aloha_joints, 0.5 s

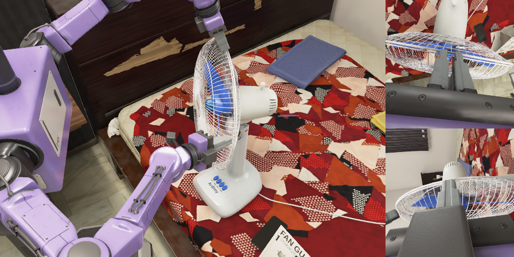R joints 96 56 69 121 -8 37 -19, 586 -86 555, 81 51 -29, -13 -33 -94, 0. L joints 113 29 90 73 54 116 8, 624 156 706, 31 2 -95, 5 -100 0, 11. Torso joints 835. Base. Camera 453 -767 1361, 4 68 -73, 99 -13 -6
[1.965, 0.514, 1.577, 1.279, 0.938, 2.017, 0.138, 0.12, 1.679, 0.975, 1.200, 2.114, -0.144, 0.650, -0.333, 0.00, 0.835, 0.000, 0.000, 0.000]

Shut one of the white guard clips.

[1.968, 0.517, 1.578, 1.284, 0.937, 2.019, 0.140, 0.00, 1.670, 0.939, 1.205, 2.065, -0.141, 0.643, -0.320, 0.01, 0.836, 0.000, 0.000, 0.000]
